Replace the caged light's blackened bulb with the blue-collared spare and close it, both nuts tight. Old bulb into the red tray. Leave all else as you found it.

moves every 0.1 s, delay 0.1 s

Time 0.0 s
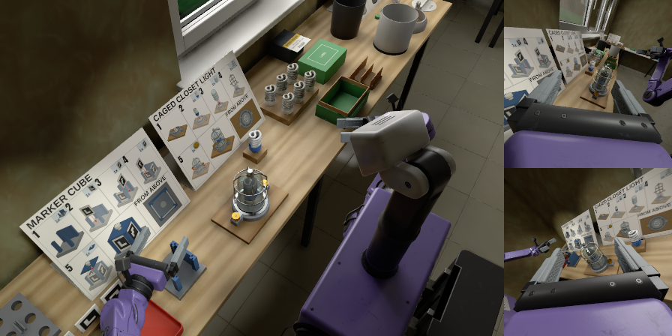C551 R559711460400507505507540591094e578768410 L445721381529507595595493471094e457676261

hold
B499500503
B498500511
B496500523
B493500536
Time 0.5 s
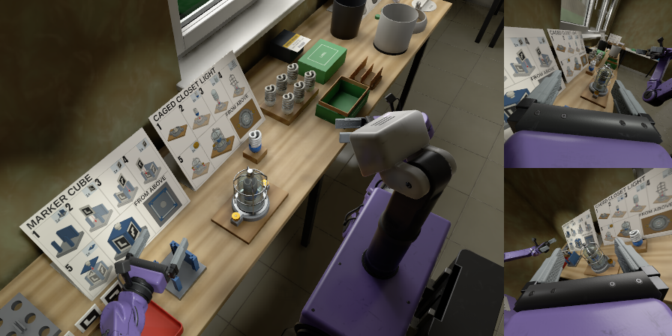C551 R556712459400507502505540591094e577768410 L444722378527507596596493474094e460676258

R499499499 L500500498 B491500547
B489499557
L500499498 B488499565
R499500499 B486499572
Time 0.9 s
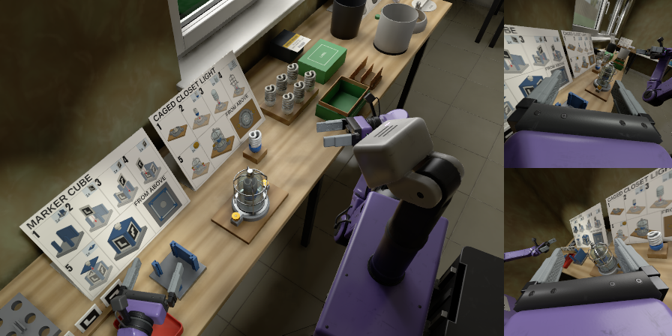C551 R540711454401507487491540591094e569768409 L443722355512507599599493489094e477676240

B485499577
L500500499 B485499581
B485499583
B484499583
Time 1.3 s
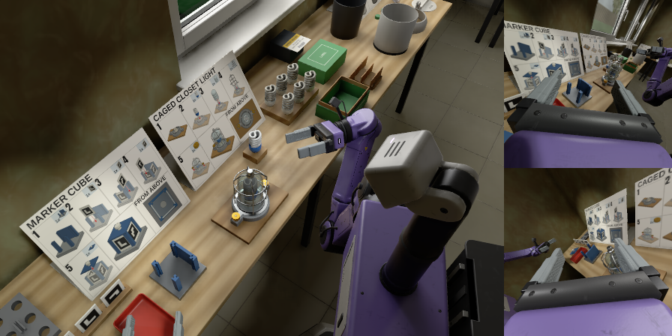C551 R519711441407507465470540587094e557768404 L447721323489507599599493512094e506676219

B484499581
B485499578
B486499573
L500500501 B487499566
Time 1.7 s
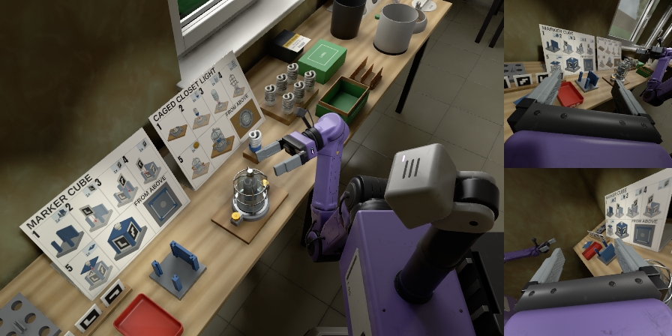C551 R502711424417507445452540578094e548768397 L458721293467507594594493534094e540677205

B489499557
R500500501 B491499547
B493499536
L499500501 B495500525
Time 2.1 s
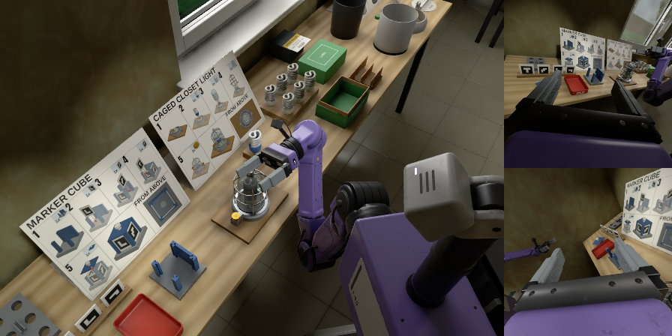C551 R494711412426507433441540570094e542768391 L469721276454507588588493547094e562677200

R500500502 B498500513
L499500502 B496500504
R500501502 B486500500
B473500499
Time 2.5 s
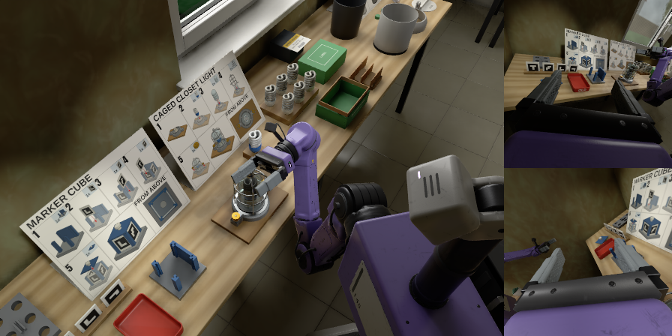C551 R493712411427508432440541569094e544768391 L471722274452507587587492549094e567676200

B459500499
R506498501 L505497501 B449500499
B440500499
B436500499
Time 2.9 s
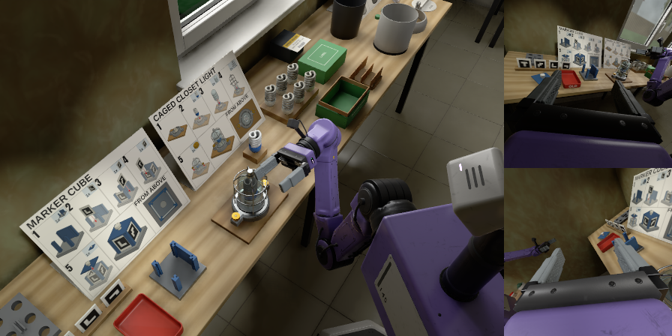C551 R514711415427507432439540569094e563768395 L491721279452507587587493549094e586676204

B434500499
B436500500
B441500500
B450500500
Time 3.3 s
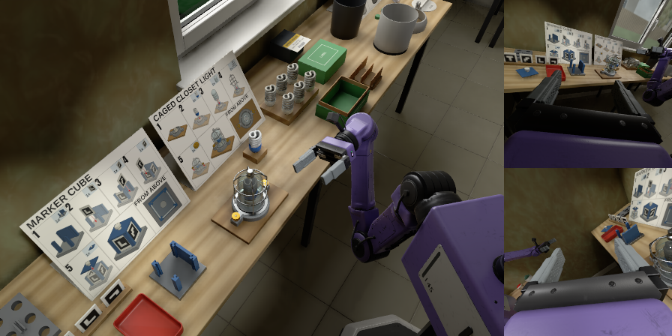C551 R540711421427507432439540569094e589768401 L518721284452507587587493549094e612677210

B461500500
B474500500
B488500499
B500500495
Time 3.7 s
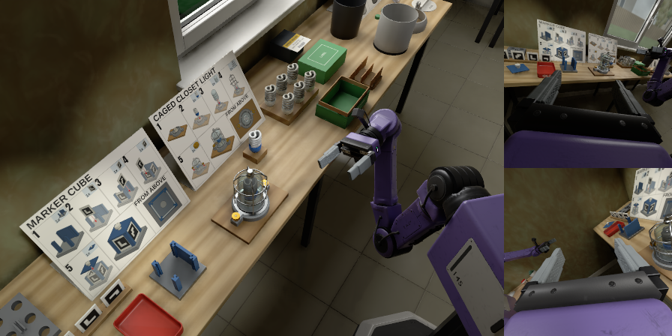C551 R552711424427507432440540569094e600768403 L529721287452507587587493548094e623677212

B508500487
B514500475
L499500501 B519499464
L499500502 B525499453
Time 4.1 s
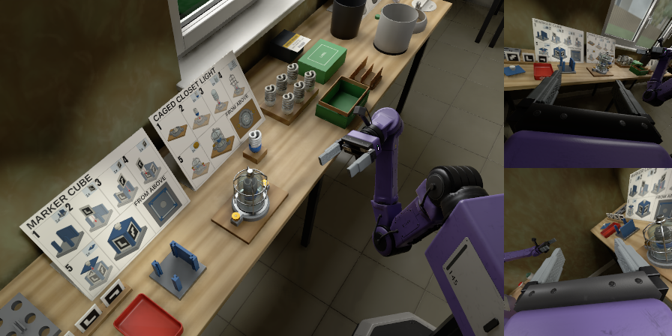C551 R552711430422507438445540574094e599768405 L519721296459507591591493541094e610677213

R500501501 B530498444
R499501501 B534498437
B538498430
B541497425
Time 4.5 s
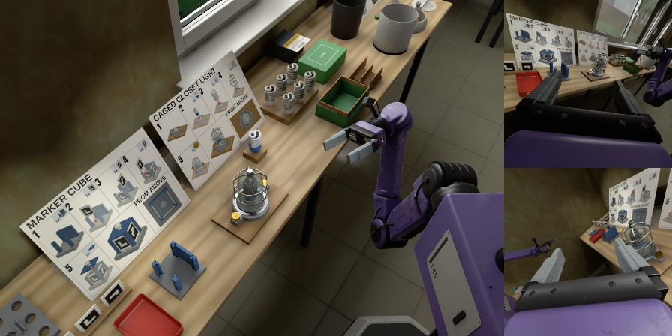C551 R555711442413507451458540581094e598768411 L500722315474507596596493526094e574676220

R501500501 L500500502 B543497418
B543496416
B544496417
R501500501 B544496418
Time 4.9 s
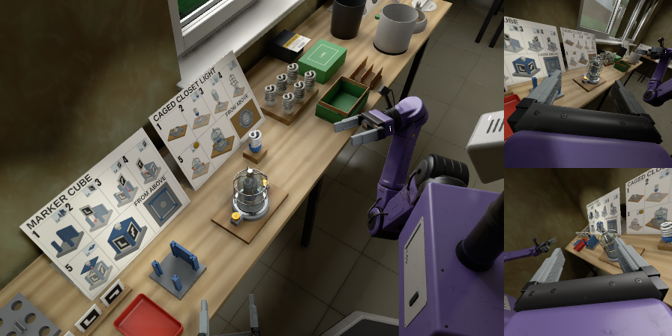C551 R564711460404507474479540589094e598768419 L480722350498507600600493502094e529676240

B542497423
B540497426
L501499499 B537497431
B534498436
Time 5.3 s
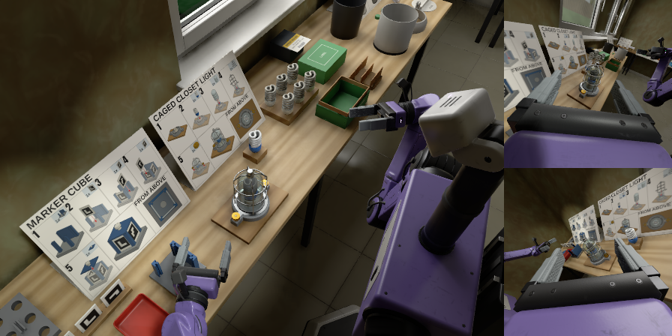C551 R574711474400507495498540592094e599768427 L469722385520507598598493481094e493676267

R500500500 B529498446
B524498455
B518499465
L501499498 B512499477
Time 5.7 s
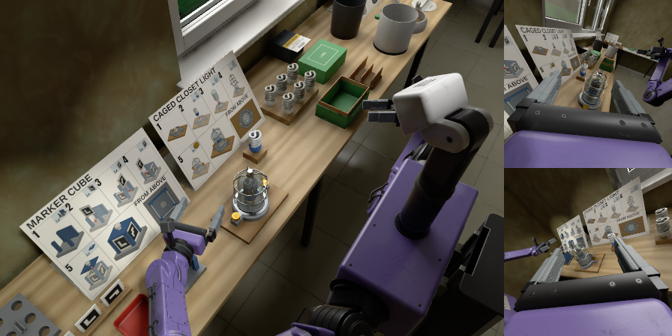C551 R582712481401507508511540591094e600768431 L466722407533507594594492468094e474676287

R500499499 B506499488
L500499497
hold
hold
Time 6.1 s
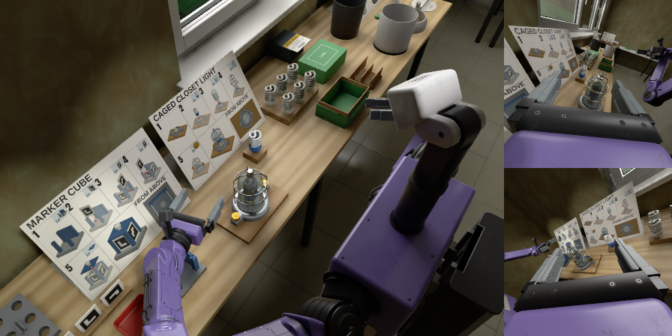C551 R583711482401507510512540591094e600768432 L466721410535507594594493466094e471676289

hold
hold
hold
hold
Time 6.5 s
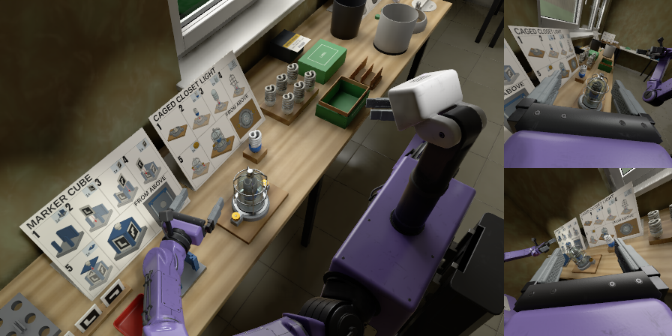C551 R584711482401507510513540591094e600768432 L466721410535507594594493466094e471676290

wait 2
L500499500 B500500500
L500494500
L500487500
L500475500
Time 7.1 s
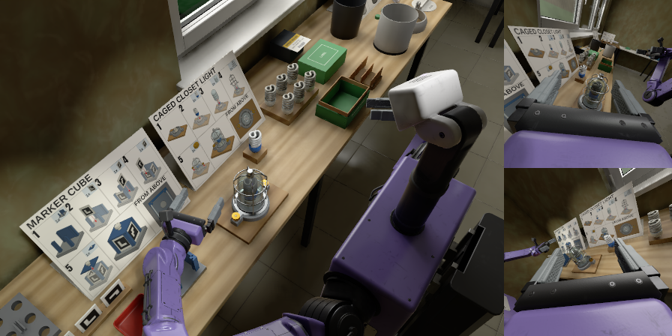C551 R584711482401507511513540591094e601768432 L466721410535507593594493466094e471676289

L500466500
L500465500
L501472500
L501483500
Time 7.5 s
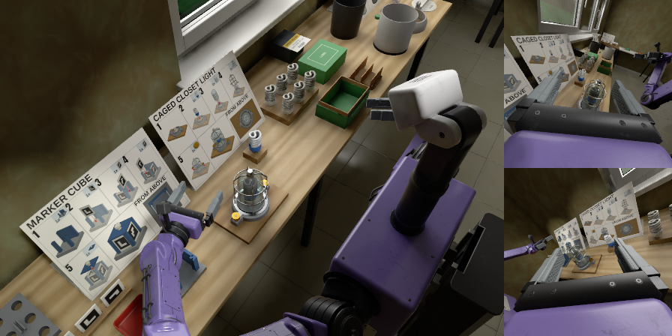C551 R584711482401507511513540591094e601768432 L466711410535507594594493466094e474672287

hold
L500497500
hold
hold
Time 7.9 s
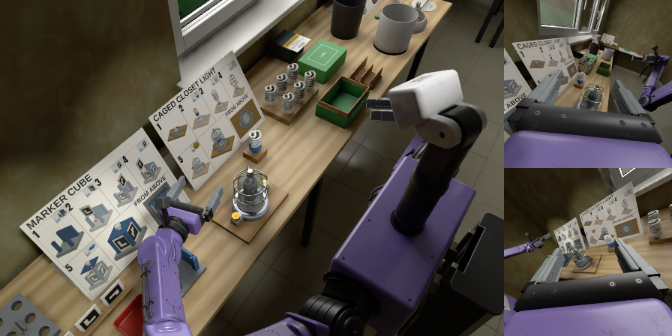C551 R584711482401507511513540591094e601768432 L466708410535507593594493466094e475671287

L499499500
L497496502501498500500
L493492505503495500500
L487486509506490501500
L480481511508485501500
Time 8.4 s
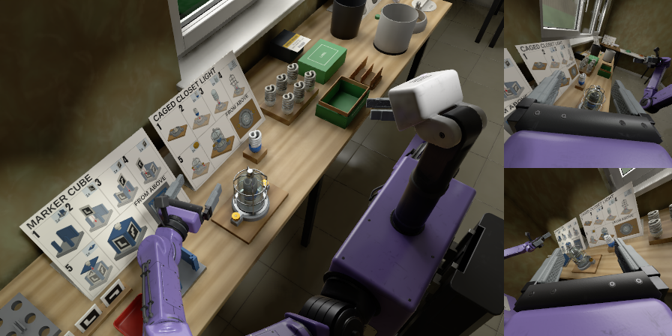C551 R584711482401507511513540591094e601768432 L464706411531505595595494470094e474672286

L472478510508480502500
L465476507507476501500
L459477501504473501500e502527483
L456481494500472500500e504531480
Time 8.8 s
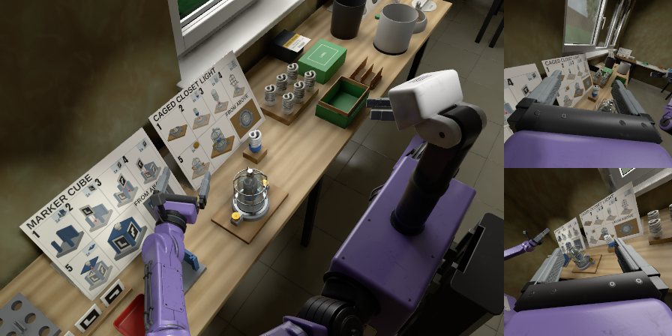C551 R584711482401507511513540591094e601768432 L454699414508497600600497492094e474678282

L456488484494472499500
L461496474489475498500e512532473
L469503465484480497500e516531471
L482509458480486497500e519528472
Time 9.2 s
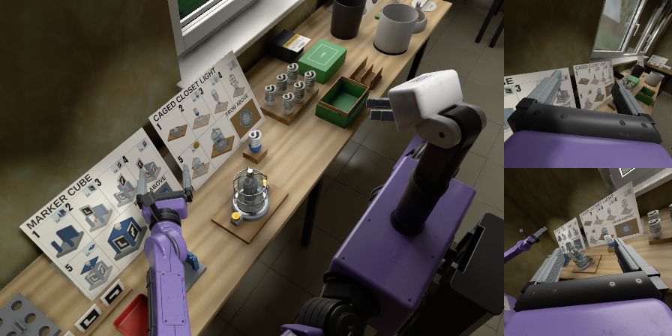C551 R584711482401507510513540591094e601768432 L441696409480506598598496521094e477688275

L496513453476494496500e523524470
L511514449475502496500
L526513448476509497500
Re501500500 L538509449478515498500e529515474
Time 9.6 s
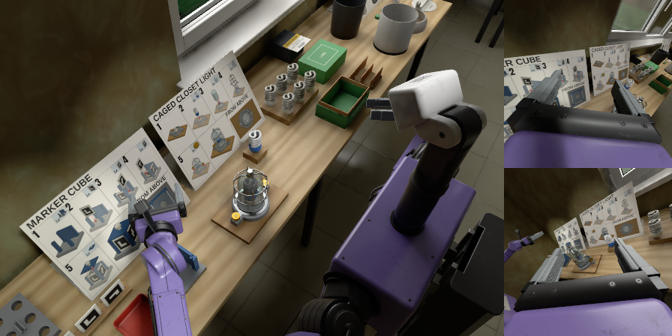C551 R584711482401507510512540591094e601768432 L443701391478533592597499523094e485696265

L546506451480519499500e528511476
L550502453483522499500e528504478
L551498457487523499500e526502481
L548496462490522500500e523500485
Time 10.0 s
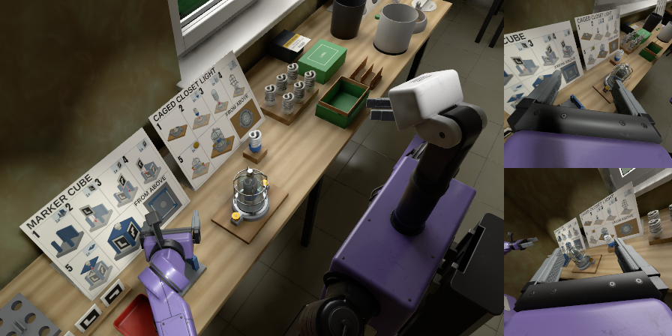C551 R584711482401507511513540591094e601767431 L456701378496548588600500505094e494699258

L543495468493520500500e520499488
L535495475495517500500e515498491
L524496483496512500500
L514498491
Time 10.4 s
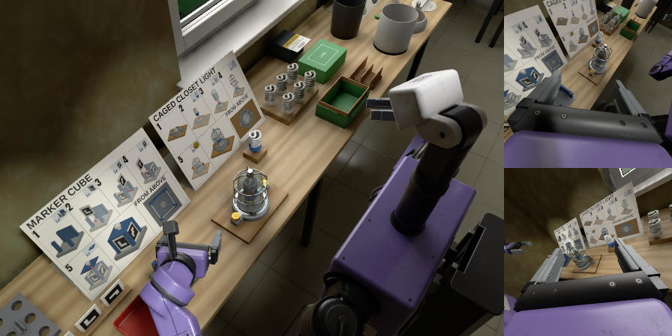C551 R584711482401507511513540591094e601768432 L469700368513554583599500484094e501699254

L506499496499504500500
hold
hold
hold
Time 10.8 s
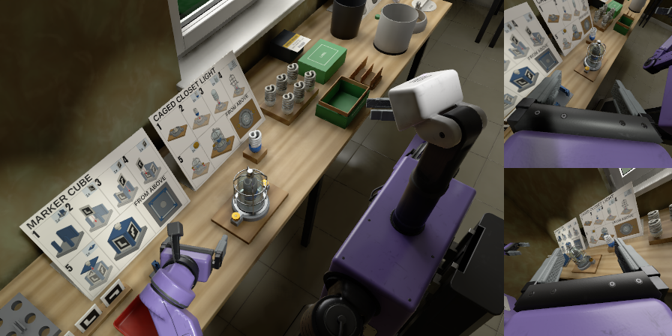C551 R584711482401507511513540591094e601768432 L470700368515554583598500482094e501699254

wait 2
R501498500500500501500
R502495501501500503500
R503491501502501506500
R504487502503501509500
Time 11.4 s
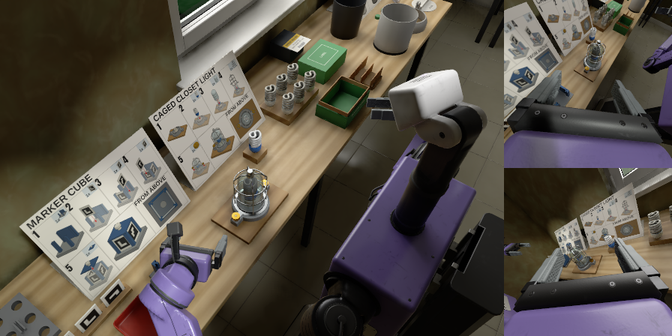C551 R584710482401505511512540591094e600767432 L470700368515554583598500482094e501699254

R506483503504501511500
R508479503505501514500
R510475502506501517500
R513472502507501520500
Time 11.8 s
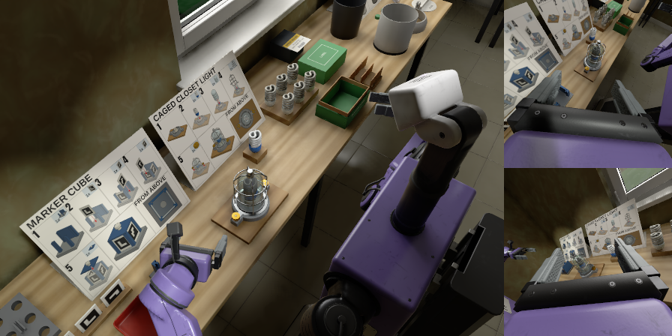C551 R587703483401488512507536593094e593765436 L470700368515554583598500482094e501699254

R515470501508501523500
R518469500509501525500
R521469498509501528500
R525469497510501530500
